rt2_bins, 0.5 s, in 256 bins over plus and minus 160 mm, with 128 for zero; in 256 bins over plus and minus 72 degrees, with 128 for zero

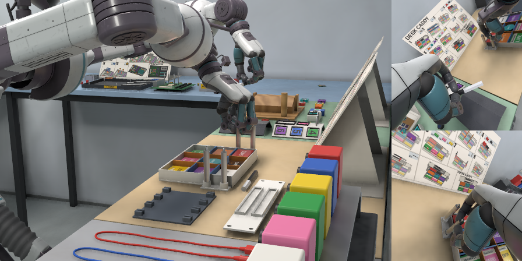R 676 183 64, 5 -3 -100, 86 -50 6, 0, tips 24 43 133, 27 70 135, 9 55 79. L 630 480 153, 0 1 -100, -81 58 1, 0, tips 24 -45 134, 28 -69 136, 9 -56 80. Base. Camera 1042 -1148 406, -33 91 -23, 94 34 -2

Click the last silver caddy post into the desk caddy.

0 128 127 130 128 128 128 255 127 126 128 127 130 130 128 128 128 128 128 128 128 128 128 255 128 128 128 128 128 128 128 128 128 128 128 128
